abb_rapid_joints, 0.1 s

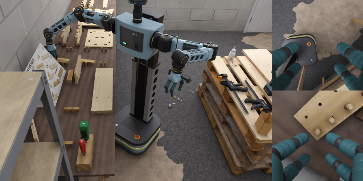R joints 67 95 -99 66 -74 61 72, 287 -683 57, 0 -1 -100, 26 97 -1, 24, tips 18 -20 131, 19 20 131, -19 20 131, -19 -20 131. L joints 91 111 -75 128 -80 103 11, 289 434 281, 0 0 -100, 99 -14 0, 54, tips 19 35 131, 19 -35 131, -19 -35 131, -19 35 131. Torso joints 734. Base. Camera 1245 798 1105, -64 -42 -65, -58 82 5
T_ROB_R: MoveAbsJ [66.6,94.6,-99.2,66.0,-73.9,61.1,72.1], vmax, fine, tool0;
T_ROB_R: g_MoveTo 23.7;
T_ROB_R: Set_thumb [18.3,-20.3,131.3];
T_ROB_R: Set_index [18.6,19.6,130.8];
T_ROB_R: Set_middle [-18.6,19.7,131.0];
T_ROB_R: Set_ring [-18.6,-20.2,130.8];
T_ROB_L: MoveAbsJ [91.2,110.7,-74.9,128.2,-80.1,102.8,10.5], vmax, fine, tool0;
T_ROB_L: g_MoveTo 54.3;
T_ROB_L: Set_thumb [18.6,35.4,131.4];
T_ROB_L: Set_index [18.6,-35.1,131.3];
T_ROB_L: Set_middle [-18.6,-35.1,131.4];
T_ROB_L: Set_ring [-18.6,35.4,131.3];
Set_torso [734.1];
Set_base [0.0,0.0,0.0];

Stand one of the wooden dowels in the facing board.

T_ROB_R: MoveAbsJ [65.1,93.2,-100.9,64.7,-71.7,58.5,71.2], vmax, fine, tool0;
T_ROB_R: g_MoveTo 24.0;
T_ROB_R: Set_thumb [18.3,-20.4,131.3];
T_ROB_R: Set_index [18.6,19.9,130.9];
T_ROB_R: Set_middle [-18.6,20.0,131.1];
T_ROB_R: Set_ring [-18.6,-20.4,130.9];
T_ROB_L: g_MoveTo 54.6;
T_ROB_L: Set_thumb [18.6,35.5,131.7];
T_ROB_L: Set_index [18.6,-35.4,131.3];
T_ROB_L: Set_middle [-18.6,-35.8,131.6];
T_ROB_L: Set_ring [-18.6,35.7,131.3];
